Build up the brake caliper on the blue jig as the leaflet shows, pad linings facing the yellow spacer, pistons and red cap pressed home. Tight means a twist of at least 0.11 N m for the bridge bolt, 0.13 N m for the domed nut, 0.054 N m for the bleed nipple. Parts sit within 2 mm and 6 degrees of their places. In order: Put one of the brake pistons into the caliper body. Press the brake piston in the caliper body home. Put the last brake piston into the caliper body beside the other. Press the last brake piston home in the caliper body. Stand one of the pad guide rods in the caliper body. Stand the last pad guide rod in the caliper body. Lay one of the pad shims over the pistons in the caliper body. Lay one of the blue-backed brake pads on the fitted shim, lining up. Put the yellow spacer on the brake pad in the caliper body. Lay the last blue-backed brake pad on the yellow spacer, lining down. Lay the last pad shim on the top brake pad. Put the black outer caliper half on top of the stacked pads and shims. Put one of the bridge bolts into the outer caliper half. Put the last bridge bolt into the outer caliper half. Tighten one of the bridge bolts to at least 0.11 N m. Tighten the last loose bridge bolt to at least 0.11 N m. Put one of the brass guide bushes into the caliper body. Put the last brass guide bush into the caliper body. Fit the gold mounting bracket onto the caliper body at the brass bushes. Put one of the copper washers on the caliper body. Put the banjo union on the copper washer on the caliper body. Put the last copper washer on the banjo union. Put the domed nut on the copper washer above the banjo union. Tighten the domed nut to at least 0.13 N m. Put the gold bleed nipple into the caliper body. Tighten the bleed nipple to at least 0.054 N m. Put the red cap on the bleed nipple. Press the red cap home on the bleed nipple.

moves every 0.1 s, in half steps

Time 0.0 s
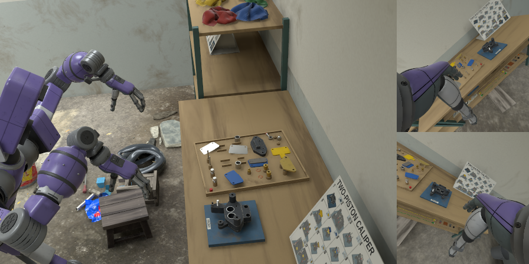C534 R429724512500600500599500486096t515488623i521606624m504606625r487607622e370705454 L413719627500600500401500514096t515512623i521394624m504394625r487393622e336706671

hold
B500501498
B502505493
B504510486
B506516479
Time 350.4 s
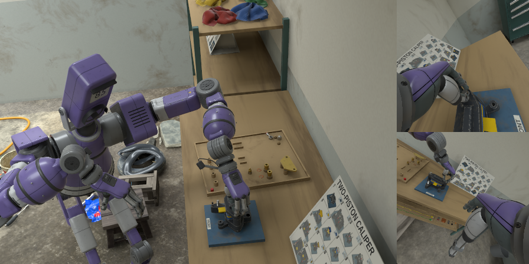C534 R424732500500600500599500486096t515488623i521606624m504606625r487607622e334716486 L511769529503600494452507587009t515467625i524444626m506442626r490460566e495709627

L500500502500502500500t501490497i499505498m500503498r500500499
L500502502500498500500t502480493i498508496m500507496r500500497
L500500502500498500500t503475490i497512495m499511494
L500500500500504500500t502477491i497512495r500500497
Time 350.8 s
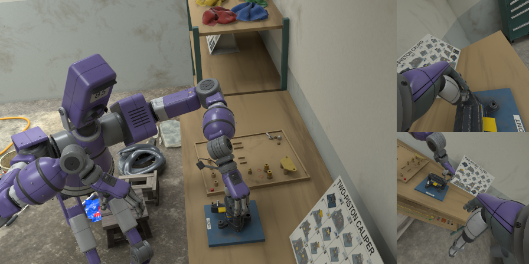C534 R424732500500600500599500486096t515488623i521606624m504606625r487607622e334716486 L511769529503600494452507587006t516464624i524444626m506442625r490459563e495709627

L502500500500526500500i497513495m499512494r500500497
L502500500500548500500m500511495e503518508
L502500500500560500500r500500497
L502500500500564500500
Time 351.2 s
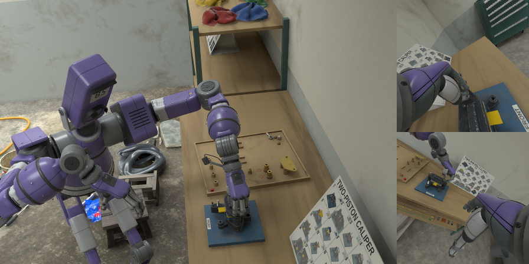C534 R424732500500600500599500486096t515488623i521606624m504606625r487607622e334716486 L511769529501600494478506597005t518464624i525444626m505444624r490459560e495712628

L504498500500566500500t499478491m500509496r500499497
L504498500498566500500
L504498498498566500500t496479491r500499498
L502498498500566500500
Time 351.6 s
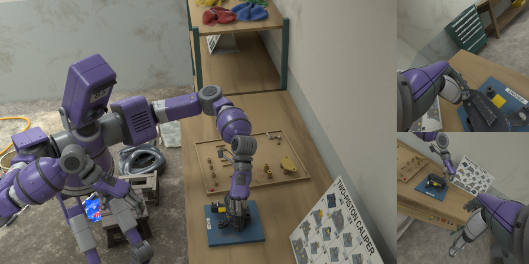C534 R424732500500600500599500486096t515488623i521606624m504606625r487607622e334716486 L512769529498600493524507597002t519462623i525444626m505446624r490458557e496715624

L502498498500564500500i495514494r500499499
L500498498500562500500
L500498498500542500500t494481492i496516493m501505497r499499499
hold
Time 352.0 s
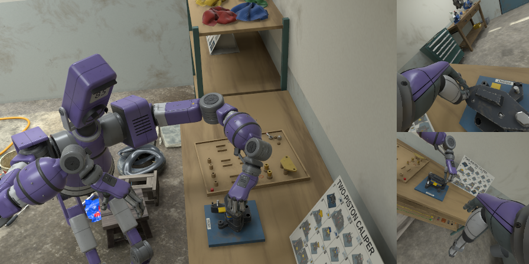C534 R424732500500600500599500486096t515488623i521606624m504606625r487607622e334716486 L512769529496600494559507580001t521461623i524442626m505449623r490457556e497717613

L498498498500504500500
Lt491481492i495517493m500502498
hold
Lt493485494i496513495m500501499
L498496500t497494498i499505498m500501500
L498492500500496500500t500501500i501500500m501500500
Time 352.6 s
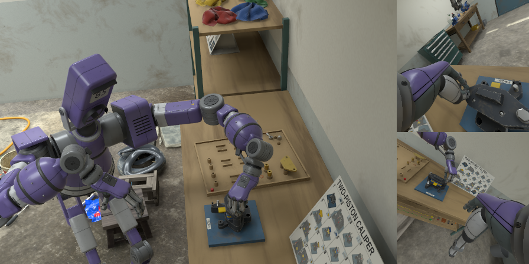C534 R424732500500600500599500486096t515488623i521606624m504606625r487607622e334716486 L512769529496600494561507579001t521461623i525443626m505448623r489457556e497718612

L498490500500470500500t500502500i501499500m500499500
L496490500500438500500t500502500i500499500m500498500
L496494502500420498500t500501499i500498499m500497500
L496500502500416500500t499504500i500494500m500492501r500500501e493482563
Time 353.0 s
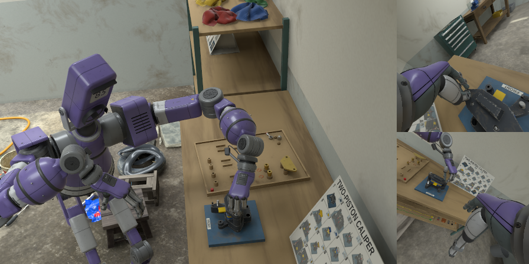C534 R424732500500600500599500486096t515488623i521606624m504606625r487607622e334716486 L512767529499600494528506596006t522464623i526441626m506446624r489457556e496715622

L496504500498432500500t496507501i499493500m501489501r500501505
L498506498498448500500t495506501i498495500m501489501r501503506
L498504498500470500500m500494501r501502507
Lt497501500r501501505
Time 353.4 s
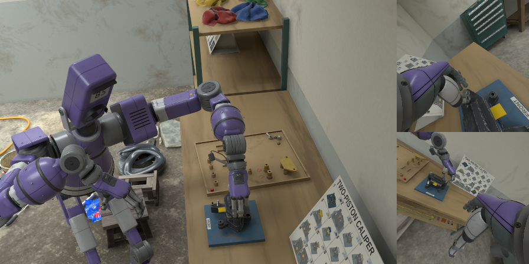C534 R424732500500600500599500486096t515488623i521606624m504606625r487607622e334716486 L512768529501600493491507599021t517470624i524435626m506435625r490460562e495712628

Lr500500504
hold
Lt499498500i500504499m500502500
L500502500t499496500i500506499m500505500
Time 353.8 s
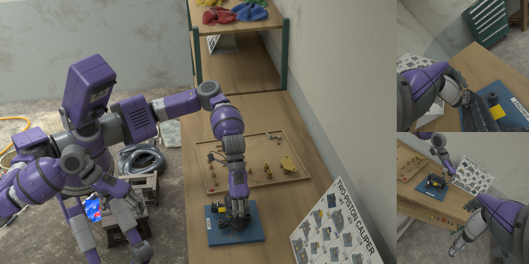C534 R424732500500600500599500486096t515488623i521606624m504606625r487607622e334716486 L512768529501600493490507599019t515470624i524436625m506436625r490460566e495712628

L500504502500500502500i500506500
Lt500497500i500504500m500505500
Lt500497500i500504500m500505500
Lt500497500i499501500m500505500
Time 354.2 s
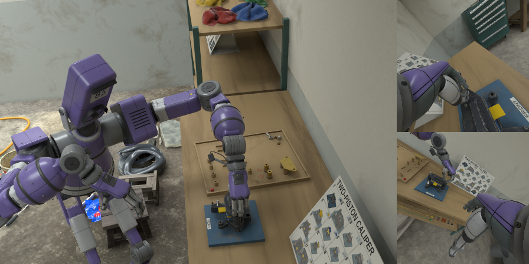C534 R424732500500600500599500486096t515488623i521606624m504606625r487607622e334716486 L512769529500600493490507599010t515466624i524441626m506442625r490460566e495712628

Lt500497500m500505500
L500500500i499503499m500501499
L500500500500498500500t501489496i499508497m500505497r500500498
Lt502484494i499510497m500507496r500500497
L500500500500504500500
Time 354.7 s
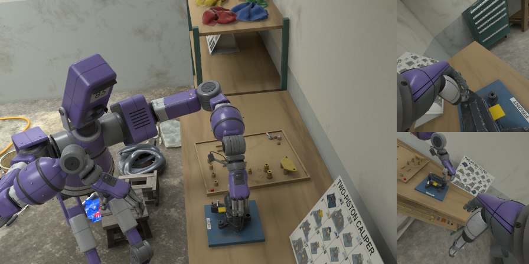C534 R424732500500600500599500486096t515488623i521606624m504606625r487607622e334716486 L512769529500600493489507599007t515464624i524442625m506443625r490460564e495712628

L500500500500528500500t502485495i498509497m500507497r500500497
L502500500500552500500r500500497
L502500500500568500500t502484494i497510496m499508496
L502498500498572500500t501482493i497512496m499508496r500500497
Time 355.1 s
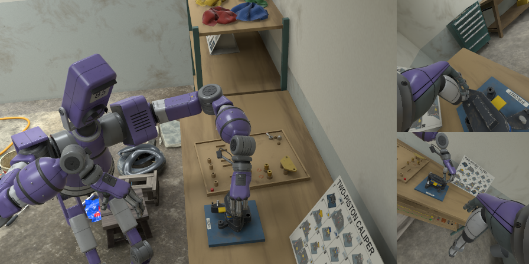C534 R424732500500600500599500486096t515488623i521606624m504606625r487607622e334716486 L512769529498600494520506598005t517463624i524442625m506445625r490460561e496715624

L500498500498572500500t500480492i497513495m500509496
L500498498498570500500t499480492r500499497
L500498498500548500500t497481492i497515494
Lr500499498
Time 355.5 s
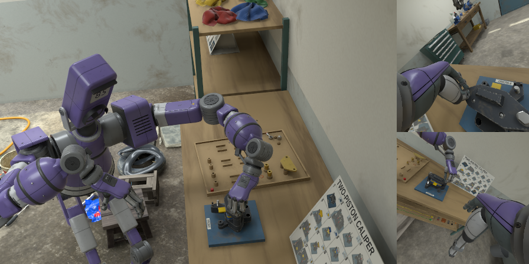C534 R424732499500600500599500486096t515488623i521606624m504606625r487607622e334716486 L512769529495600494560508579002t521462623i524442626m506448624r490459558e497717612

Lt493480491m500505497r500499499
hold
Lt494484494i498512496m500504498r500499499
L496496502t497494498i499505498m500502499r499500500
L496494502500498500500t500501500i500499500m500499500r500501500
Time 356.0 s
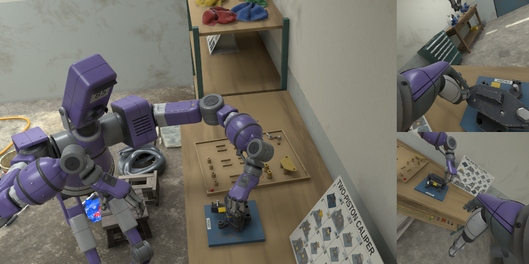C534 R424732500500600500599500486096t515488623i521606624m504606625r487607622e334716486 L512769529495600494561507579003t521462624i525442626m506448624r490458556e497717612

L496490502500478500500t500501500
L496488502500454498500t500502500i499498500m500498500
L496492502500442498500t500502500i500498500m500497500
L496500502500438500500t499505500i500495500m500493500r500500501
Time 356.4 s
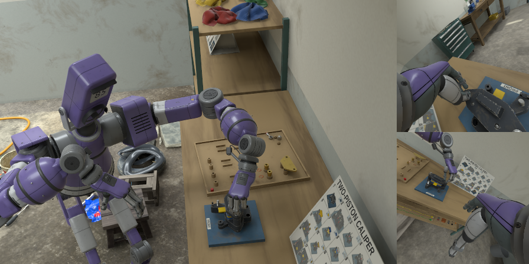C534 R424732500501600500599500486096t515488623i521606624m504606625r487607622e334716486 L512767529497600493535507594008t521465624i524439626m506445624r490459556e496715620

L496506500500446500500t497506501m500489501r500501505
L498506500500460500500t495505501m500488501r500500507e497498529
L500504500500480500500m500494501r500501506
L500504500500492500500t497501500m500499501r500500505
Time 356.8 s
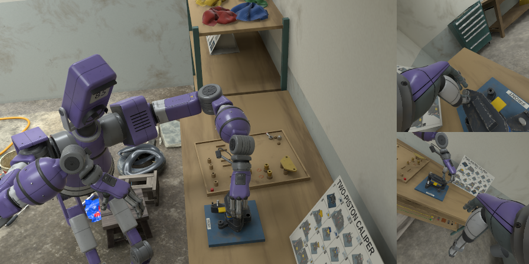C534 R424732500500600500599500486096t515488623i521606624m504606625r487607622e334716486 L512768529499600493511507599021t517471625i524435626m506434625r490460563e496714626

hold
L500500500t499501500r500500502
L500496500t499502500i499499500m500499500
L500482502t499505500i499496500m500496500
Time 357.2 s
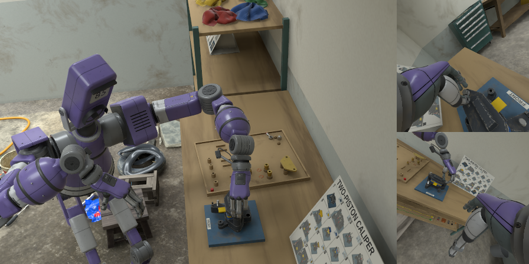C534 R424732500500600500599500486096t515488623i521606624m504606625r487607622e335716486 L512768529499600493511507599022t516472625i524435626m506434626r490460566e496714626

L500466502
L505466511500496500500
L513478525500490502500
L524496550500482504500
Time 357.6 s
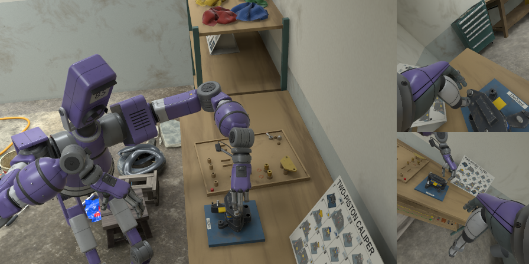C534 R424732500501600500599500486096t515488623i521606624m504606625r487607622e335716486 L513762533498600493506507600030t515476625i523431626m506431626r490460566e495713629

L534512571501476506500
L540520584501470506500
L545524591501466508500
L545526595499466508500
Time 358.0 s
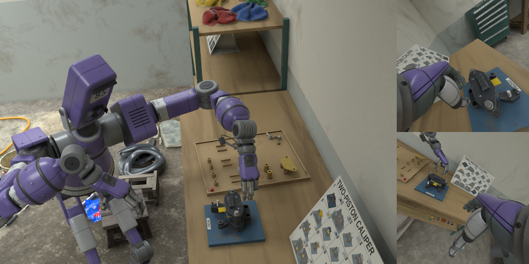C534 R424732500501600500599500486096t515488623i521606624m504606625r487607622e335716486 L522766550495600492484507598030t515476625i523431626m506431626r490460566e493719643

L545526595499466508500
L545526595499466506500
L547524595501466506500
L548526597499466508500
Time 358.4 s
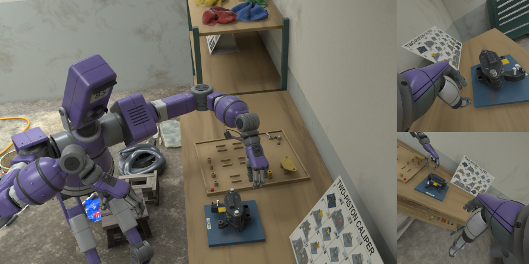C534 R424732500501600500599500486096t515488623i521606624m504606625r487607622e334716486 L531772570492599490460506591030t515476625i523431626m506431626r490460566e486729657

L545524595499466508500e467536548
L545526595499466506500e465532544
L548526597499466506500
L545524595497464506500
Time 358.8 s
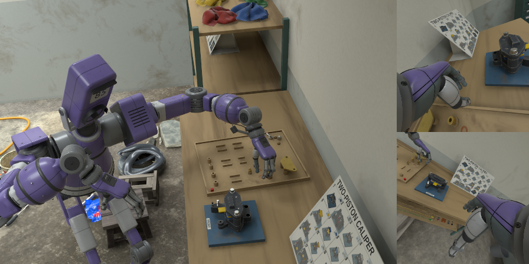C534 R424732500501600500599500486096t515488623i521606624m504606625r487607622e334716486 L540777589490598485439506579030t515476625i523431626m506431626r490460566e479737667

L543524592496466504500
L535520576496472504500
L526514553498482502500
L516508532500488502500
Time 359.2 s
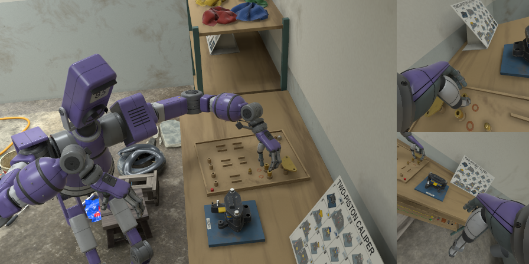C534 R424732500500600500599500486096t515488623i521606624m504606625r487607622e334716486 L547781604490598481426505567030t515476625i523431626m506431626r490460566e474742671

L508504515500494500500
hold
L502500502
L502500500500500500500
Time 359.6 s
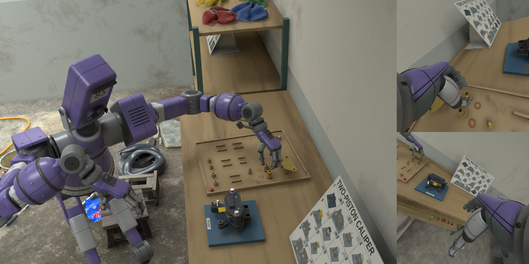C534 R424732500500600500599500486096t515488623i521606624m504606625r487607622e334716486 L548781605490598481424505565030t515476625i523431626m506431626r490460566e474742672

L500500500
hold
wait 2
L505508493
L509516489
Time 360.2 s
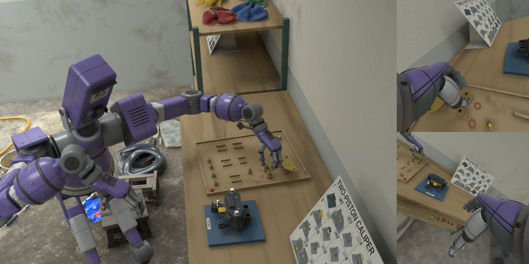C534 R424732500500600500599500486096t515488623i521606624m504606625r487607622e334716486 L548782604490598481424505565030t515476625i523431626m506431626r490460566e474742671

L509524491
L504526496
L500526500
L500522500
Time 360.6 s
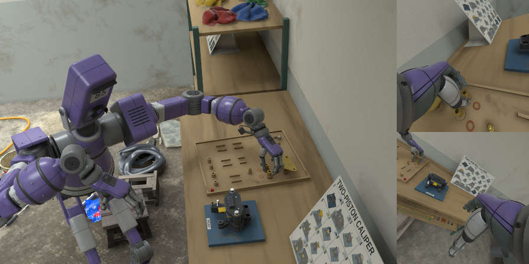C534 R424732500500600500599500486096t515488623i521606624m504606625r487607622e334716486 L549787603490598481424505565030t515476625i523431626m506431626r490460566e475742670

L500514500
hold
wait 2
Lt500493500i500507500m500506500
hold
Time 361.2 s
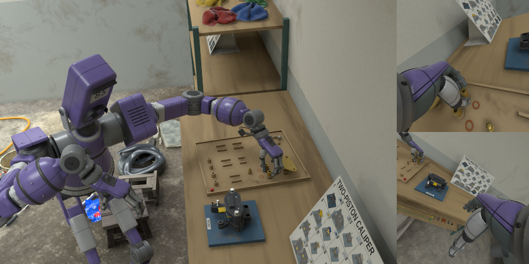C534 R424732500500600500599500486096t515488623i521606624m504606625r487607622e334716486 L549788603490598481424505565028t515475625i523432626m506432626r490460566e475742670

Li500507500m500506500
Lt500495499i500507499m500506499
Lt500496500i500507500m500506500
Lt500496500i500507500m500506500
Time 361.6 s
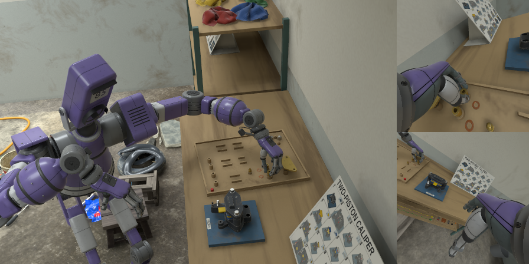C534 R424732500500600500599500486096t515488623i521606624m504606625r487607622e334716486 L549788603490598481424505565014t515468624i524441626m506439626r490460566e475742670

Lt500497499i500502499m500501499
Lt501490496i499504497m500504497r500500498
Lt502484494i498506496m500506496r500500497
hold
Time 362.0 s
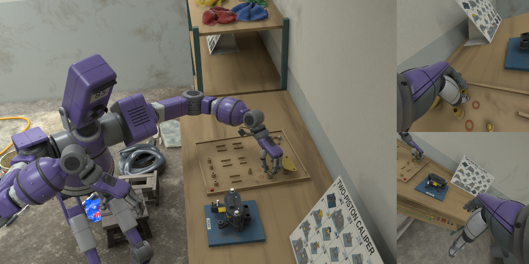C534 R424732500500600500599500486096t515488623i521606624m504606625r487607622e334716486 L549788603490598481424505565011t515467624i524442625m506439625r490460564e475742670

L500494500i499507498m500508497r500500497
L500486500r500500497
L500478500
L500474500r500500497
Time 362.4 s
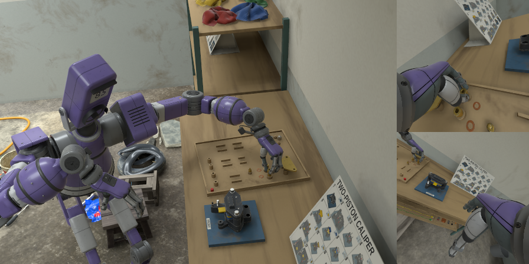C534 R424732500500600500599500486096t515488623i521606624m504606625r487607622e334716486 L549786603490598481424505565011t516466624i524442625m506439625r490460561e475742670

L500476500
L500484498
L500492498r500499498
hold
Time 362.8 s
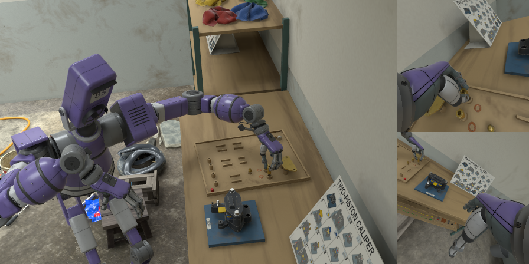C534 R424732500500600500599500486096t515488623i521606624m504606625r487607622e334716486 L549783603490598481424505565011t516466624i524443625m506439625r490459558e475742670

hold
Lr500499499
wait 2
L492496483502506500500r500499499
L483492460502512500500
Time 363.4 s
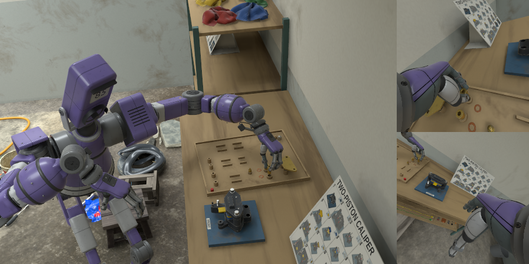C534 R424732500500600500599500486096t515488623i521606624m504606625r487607622e334716486 L548782602490598481425505566011t516466624i524443625m506439625r490458556e475742670

L474486433502520500500
L466484415502526500500e527466475
L461482404502530498500
L458484402502532498500
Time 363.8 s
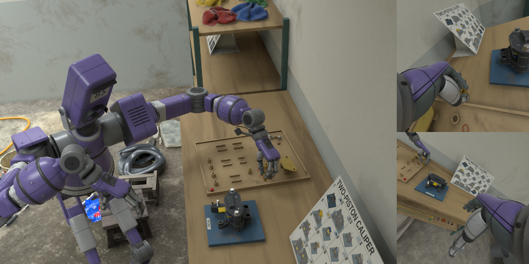C534 R424732500500600500599500486096t515488623i521606624m504606625r487607622e334716486 L542779586488598485438504578011t516466624i524443625m506439625r490457556e481736665

L458482402502532498500
L458482400502530498500
L458482400502530498500
L458482402502530498500
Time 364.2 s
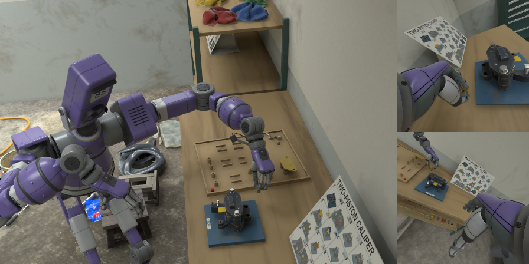C534 R424732500500600500599500486096t515488623i521606624m504606625r487607622e334716486 L533776566487599490457504590011t516466624i524443625m506439625r490457556e488726654

L458482402502530498500
L461482406502530498500e525460425
L464484414502528498500e520470427
L467490427500522500500
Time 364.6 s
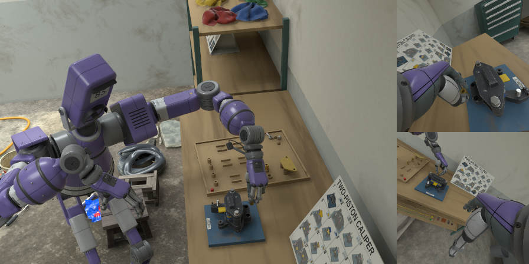C534 R424732500500600500599500486096t515488623i521606624m504606625r487607622e334716486 L525772546487599495477502597011t516466624i524443625m506439625r490457556e494717638

L478500446500516500500
L486512467500510500500
L494514487
L498510496
